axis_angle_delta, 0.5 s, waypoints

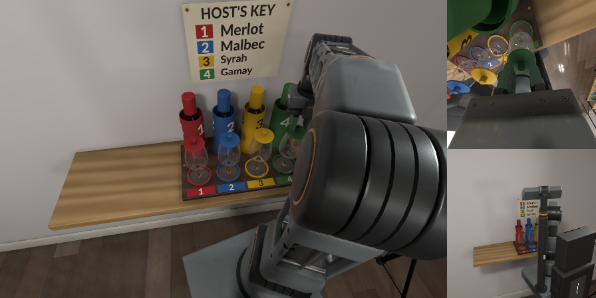R 320 -198 204, 0 0 -100, -45 -89 0, 26. Base. Camera 11 139 592, 59 -23 -77, -36 -93 0

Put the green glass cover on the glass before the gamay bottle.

position: -4.0 0.8 7.5; rotation: 0.30 0.95 0.08 0.2; gripper: 8.0
base: 0.0 0.0 0.0
